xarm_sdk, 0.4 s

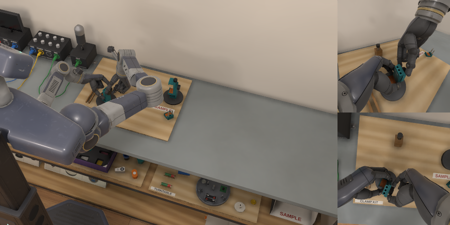R 537 -86 913, -55 48 -69, 66 -25 -70, 18, tips 15 24 124, 15 70 125, 7 44 73, -10 41 62, -22 39 57. L 542 -59 881, -25 -64 -73, -93 36 1, 28, tips 16 -24 124, 24 -66 124, 6 -67 125, -10 -43 56, -22 -42 51. Base. Camera -529 -680 2255, 60 17 -78, 31 -95 3
right.set_servo_cartesian([536.7, -86.2, 912.9, -134.4, -10.2, 58.7])
right.set_gripper_position(159)
right.move_thumb(15.0, 24.2, 124.5)
right.move_index(15.0, 70.5, 125.4)
right.move_middle(6.6, 43.8, 73.1)
right.move_ring(-9.9, 40.9, 62.0)
right.move_little(-21.7, 38.9, 56.5)
left.set_servo_cartesian([542.2, -59.4, 881.4, 179.1, -43.4, -110.5])
left.set_gripper_position(244)
left.move_thumb(15.9, -23.7, 124.4)
left.move_index(24.3, -65.5, 124.3)
left.move_middle(6.1, -67.1, 124.7)
left.move_ring(-10.3, -43.1, 56.0)
left.move_little(-22.0, -41.5, 50.8)
base.move(0.0, 0.0, 0.0)

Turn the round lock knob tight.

right.set_servo_cartesian([533.6, -84.9, 913.5, -166.5, -14.3, 65.8])
right.set_gripper_position(151)
right.move_thumb(15.2, 23.6, 124.5)
right.move_index(15.0, 69.9, 125.3)
right.move_middle(6.6, 43.8, 73.9)
right.move_ring(-9.9, 40.8, 64.6)
right.move_little(-20.7, 38.9, 58.9)
left.set_servo_cartesian([542.9, -58.6, 879.4, 179.1, -43.3, -110.5])
left.set_gripper_position(111)
left.move_thumb(12.1, -44.8, 118.4)
left.move_index(22.4, -54.9, 121.0)
left.move_middle(5.5, -59.4, 121.6)
left.move_ring(-10.5, -43.4, 55.8)
left.move_little(-21.5, -41.5, 50.7)
base.move(0.0, -0.1, 0.0)
